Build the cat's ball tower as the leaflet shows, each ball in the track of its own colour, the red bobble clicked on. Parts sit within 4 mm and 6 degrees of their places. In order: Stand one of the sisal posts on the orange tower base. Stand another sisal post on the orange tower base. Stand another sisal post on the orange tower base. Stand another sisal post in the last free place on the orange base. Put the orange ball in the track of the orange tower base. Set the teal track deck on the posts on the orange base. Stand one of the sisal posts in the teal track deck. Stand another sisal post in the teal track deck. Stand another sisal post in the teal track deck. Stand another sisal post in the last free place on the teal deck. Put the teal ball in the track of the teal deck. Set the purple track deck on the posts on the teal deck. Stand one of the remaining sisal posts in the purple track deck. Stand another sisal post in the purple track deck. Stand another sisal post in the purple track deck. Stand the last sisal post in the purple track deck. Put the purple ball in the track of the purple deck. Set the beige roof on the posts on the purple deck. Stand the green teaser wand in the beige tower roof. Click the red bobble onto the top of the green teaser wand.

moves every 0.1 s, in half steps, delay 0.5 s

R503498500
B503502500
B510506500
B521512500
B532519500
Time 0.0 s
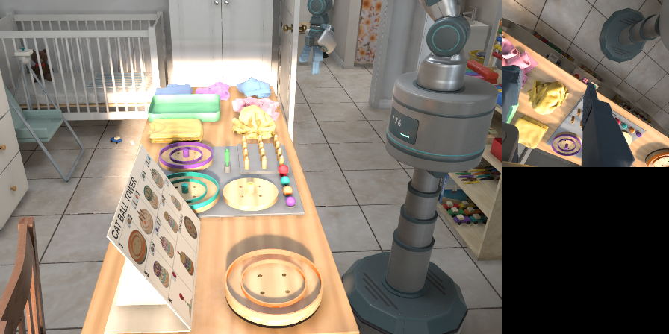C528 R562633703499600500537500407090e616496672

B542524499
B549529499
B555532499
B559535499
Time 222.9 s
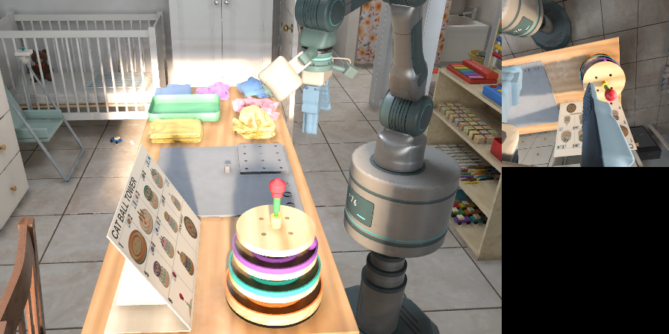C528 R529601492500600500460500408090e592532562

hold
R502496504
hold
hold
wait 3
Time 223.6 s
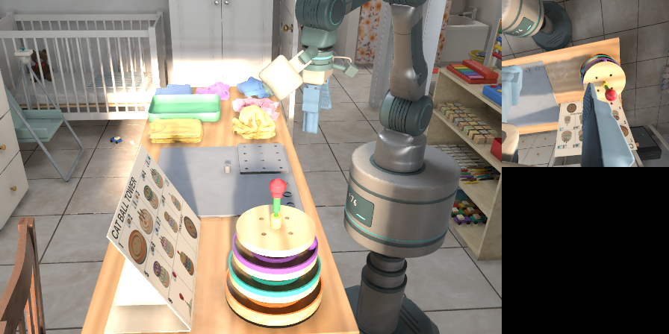C528 R529601492500600500460500408090e593532562

hold
hold
hold
hold
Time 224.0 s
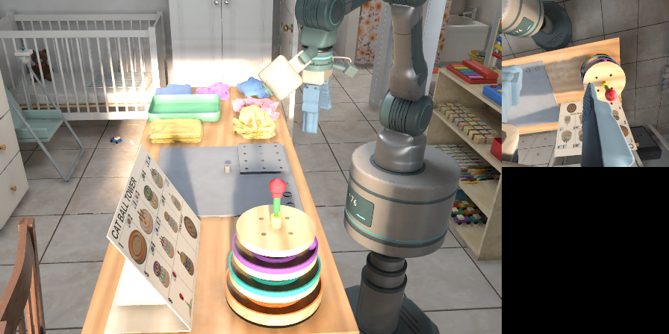C528 R529601492500600500460500408090e593532562

hold
hold
hold
hold
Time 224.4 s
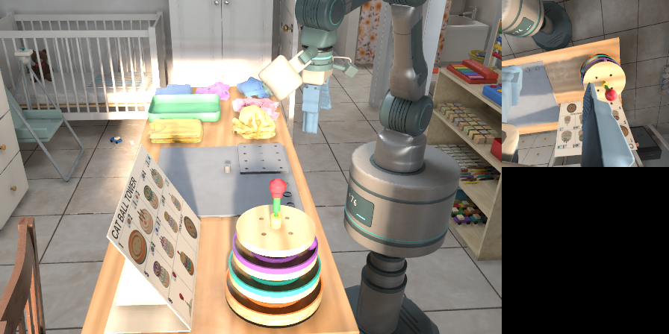C528 R529601492500600500460500408090e593532562

done
